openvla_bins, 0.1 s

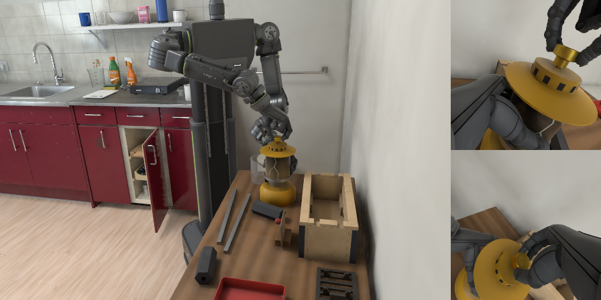R 165 -41 1152, 3 93 37, 100 0 -8, 21, tips 13 25 104, 21 59 105, 5 58 105, -8 35 47, -18 35 43. L 175 53 1198, -28 76 -59, -93 -8 35, 75, tips 13 4 105, 18 -84 105, 3 -83 105, -10 -81 102, -24 -79 90. Base. Camera 624, -5 -93 -37

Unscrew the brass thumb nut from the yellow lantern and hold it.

129 128 127 127 91 113 17 128 128 128 128 128 128 128 128 128 128 128 128 128 128 128 128 128 128 128 128 128 188 128 128 128 128 128 128 128 128 128 128 128 128 128 128 128 128 128 128
